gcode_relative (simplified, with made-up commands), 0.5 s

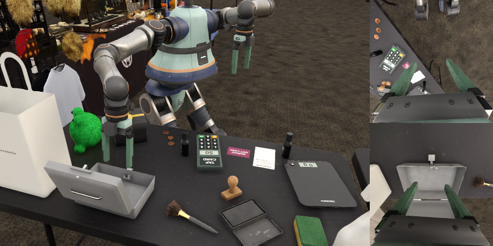R 389 -688 112, 7 -16 -98, 94 34 1, 72. L 404 -72 259, 0 0 -100, 0 100 0, 80. Camera 1018 -1052 645, -60 63 -50, 72 69 0

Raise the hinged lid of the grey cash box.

T1 G91 G1 X-5.0 Y10.6 Z-50.7
